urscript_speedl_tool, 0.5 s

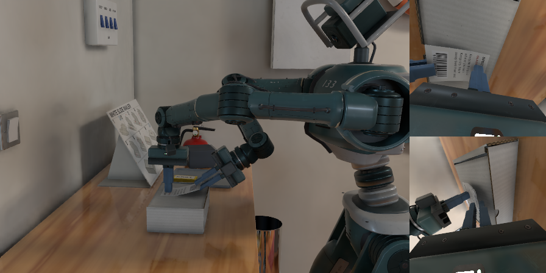R -9 384 1248, -83 55 -3, 55 83 -4, 9. L -102 397 1252, -1 100 0, -100 -1 8, 0. Base. Camera 480, 0 19 98, 100 -1 0

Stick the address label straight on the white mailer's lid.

speedl(in_tool([-0.003, 0.008, -0.033, -0.01, 0.00, 0.00]), a=5) # right
rq_move(204) # right
speedl(in_tool([0.000, 0.000, 0.000, 0.00, 0.00, 0.00]), a=5) # left
rq_move(254) # left
set_base([0.000, 0.000, 0.000])
